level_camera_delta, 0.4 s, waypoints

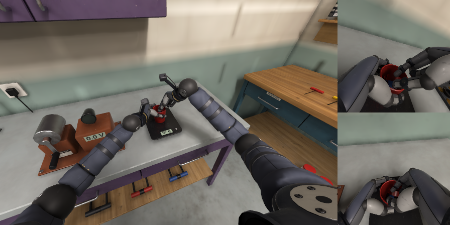R -45 420 525, -56 82 -11, 3 15 99, 5, tips 15 33 124, 16 61 126, 6 43 74, -10 40 65, -21 39 59. L -39 461 543, 78 50 38, 44 0 -90, 56, tips 15 -11 124, 21 -81 125, 4 -82 126, -13 -84 122, -27 -80 109. Camera 531, 0 65 76, 100 0 0

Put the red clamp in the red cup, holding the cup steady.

R503489497500500500507t500492500i500508500m500500500r500500501l500500500 L500500500500500500498t500498500i500500500m500501500r500502500l500500500
